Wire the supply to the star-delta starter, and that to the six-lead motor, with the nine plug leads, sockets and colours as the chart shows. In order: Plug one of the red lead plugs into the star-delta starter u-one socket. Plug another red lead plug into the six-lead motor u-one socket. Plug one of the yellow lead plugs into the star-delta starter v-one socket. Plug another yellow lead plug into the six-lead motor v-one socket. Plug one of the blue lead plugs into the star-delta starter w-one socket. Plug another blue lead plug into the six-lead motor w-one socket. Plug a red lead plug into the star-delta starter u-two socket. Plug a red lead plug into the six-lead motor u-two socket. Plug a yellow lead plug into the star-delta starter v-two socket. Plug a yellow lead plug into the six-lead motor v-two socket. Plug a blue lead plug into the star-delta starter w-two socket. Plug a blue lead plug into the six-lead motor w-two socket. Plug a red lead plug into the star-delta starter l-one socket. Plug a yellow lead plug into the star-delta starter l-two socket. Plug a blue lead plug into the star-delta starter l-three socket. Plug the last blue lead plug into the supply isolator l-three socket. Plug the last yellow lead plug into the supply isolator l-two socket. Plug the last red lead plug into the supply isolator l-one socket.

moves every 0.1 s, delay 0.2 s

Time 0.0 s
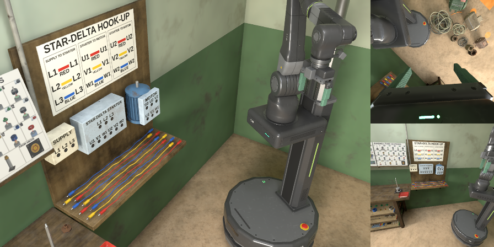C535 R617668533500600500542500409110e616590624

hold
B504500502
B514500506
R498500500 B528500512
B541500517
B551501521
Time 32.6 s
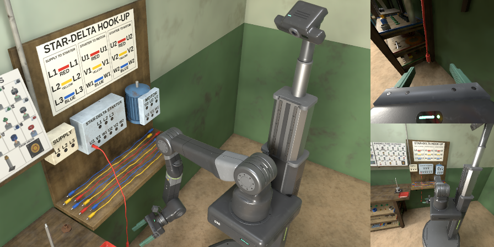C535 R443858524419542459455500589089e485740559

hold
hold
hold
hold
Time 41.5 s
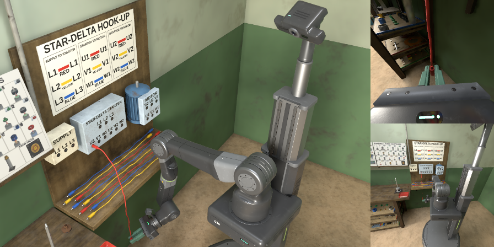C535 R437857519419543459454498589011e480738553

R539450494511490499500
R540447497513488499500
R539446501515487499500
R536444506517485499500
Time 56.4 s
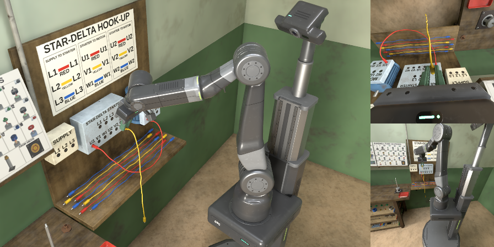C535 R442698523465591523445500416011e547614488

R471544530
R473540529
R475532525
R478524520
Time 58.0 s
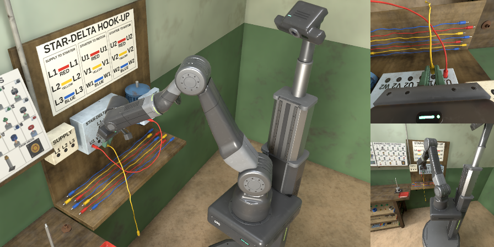C535 R417734546466591522445500416011e507629500

R494499505
R494499505
R493499506
R493499506
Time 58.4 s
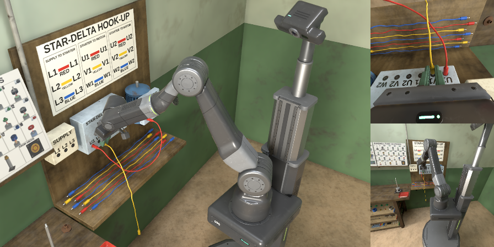C535 R415734547466591523444500417011e505631501

R492499506500500501500
R493499506
hold
R493499505
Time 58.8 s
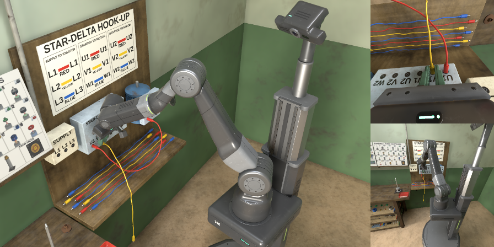C535 R413734549467592522445500417011e503632502

hold
hold
hold
hold
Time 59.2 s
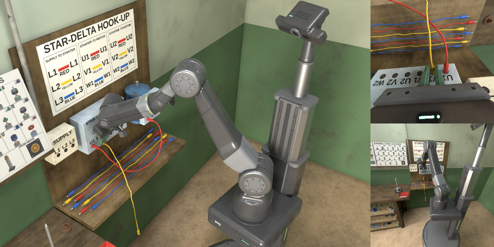C535 R413734549467592521445500417011e503632502

hold
R497499503
R499499501502500502514
R500499501502500502507
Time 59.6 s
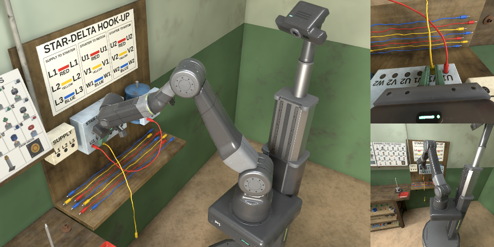C535 R413734549467592521445500417011e503632503

R500499501
hold
R501498500
R503494498
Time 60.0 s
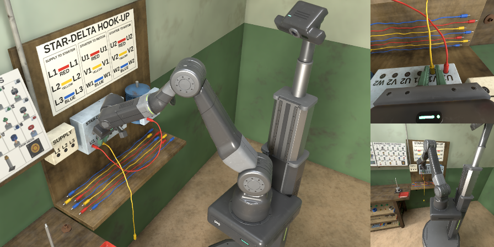C535 R412734549466591523445500417025e504632502

R506489496
R514484492498502500500
R524482489496504500511
R536483485493506501500
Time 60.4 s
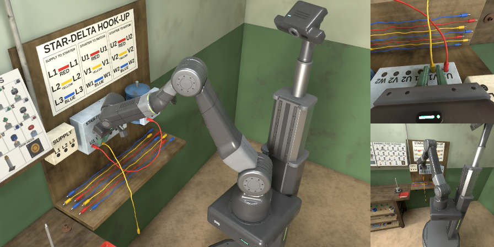C535 R413732549465591523445500417018e506630501

R547487481490509501500
R555493479487511501500
R558501478484513501500
R555510480482515500500
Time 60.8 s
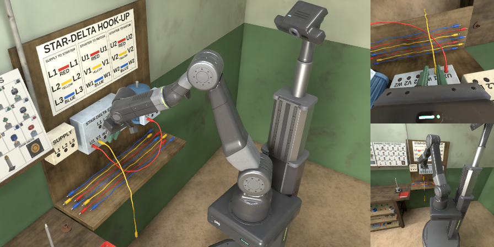C535 R428725542466593517437491423022e519622498

R550519483481516500540
R544527487480517501540
R540533490478518501539
R538536491478519501500
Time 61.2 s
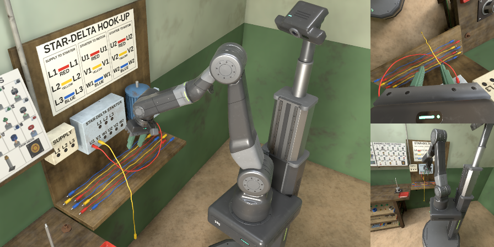C535 R451729534466594500423473443050e535617497

R537536491478519501500
R537536491478518501500
R535538491478518501500
R528541493479519501500
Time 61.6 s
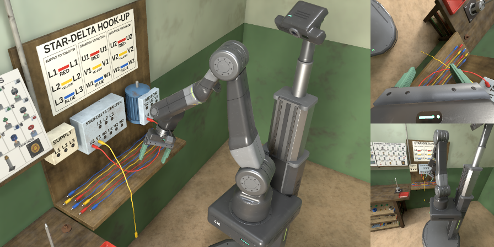C535 R468744530461590480412457478089e534618503

R519546496479518501500
R508553499479517501500
R499558501480517501500
R493561503480518501500
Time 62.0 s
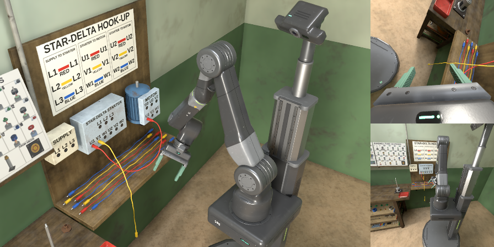C535 R480763527452580464412455518089e524626523

R489563504480518501500
R488565505480517501500
R487565504481517502500
R484564504482516502500
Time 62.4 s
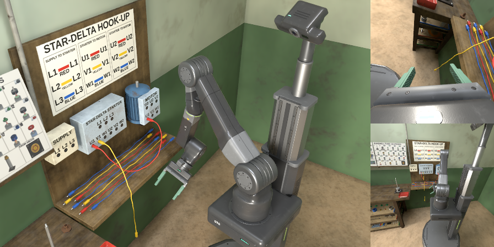C535 R478789529440566456423465553089e509656555

R481562503484514501500
R476560502486512501500
R472559501489510501500
R468558500491509500500
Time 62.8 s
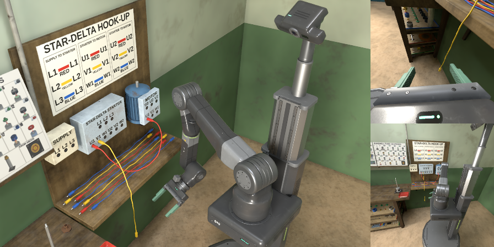C535 R471818531428553455439482577089e503694572

R466555499492507500500
R468549499494506501500
R472542500495505501500
R480530500496504500500
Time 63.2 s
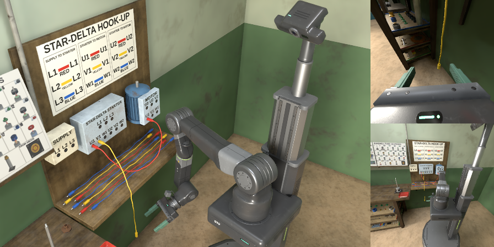C535 R458843531422545457450495586089e495724570

R487518499498502500500
R493507499499501500500
hold
hold
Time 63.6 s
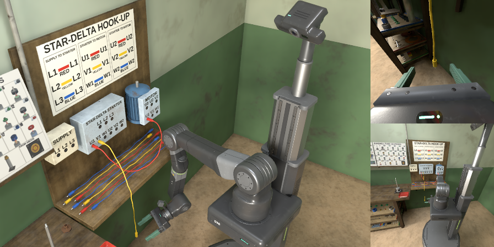C535 R449858531419542459455500589089e492739565

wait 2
R500500500
R499500499
hold
R500500499
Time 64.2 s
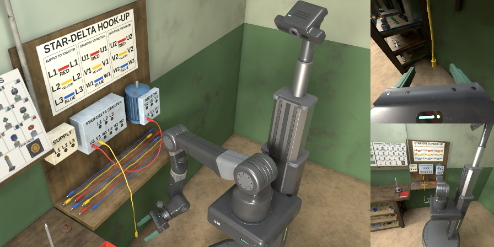C535 R448858531419542459455500590089e491740565

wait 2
R495501500501500500460
R489502500
R487502497
R487501495
